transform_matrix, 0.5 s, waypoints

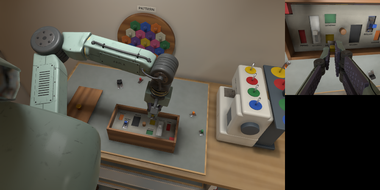R 548 -205 133, 9 11 -99, 0 99 11, 9. Base. Camera 70 -277 788, 64 15 -76, 23 -97 0
matrix: -0.996 0.002 0.092 0.548 0.013 0.993 0.114 -0.205 -0.091 0.114 -0.989 0.133; gripper: 0.009
base: 0.000 0.000 0.000

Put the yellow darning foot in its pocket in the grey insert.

matrix: -0.996 -0.008 0.092 0.546 0.003 0.993 0.114 -0.207 -0.092 0.114 -0.989 0.127; gripper: 0.000
